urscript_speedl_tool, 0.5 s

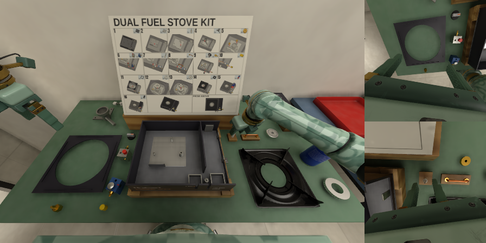R 246 477 342, -5 98 20, 97 0 26, 34. L -413 289 248, 0 100 0, 94 0 -34, 110. Base. Head 0 50. Camera 545, 0 76 64, 100 0 0

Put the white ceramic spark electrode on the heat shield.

speedl(in_tool([0.001, 0.002, 0.058, 0.00, 0.01, 0.00]), a=5) # right
rq_move(176) # right
speedl(in_tool([0.000, 0.000, 0.000, 0.00, 0.00, 0.00]), a=5) # left
rq_move(0) # left
set_base([0.000, 0.000, 0.000])
set_head([0.00, 0.00])
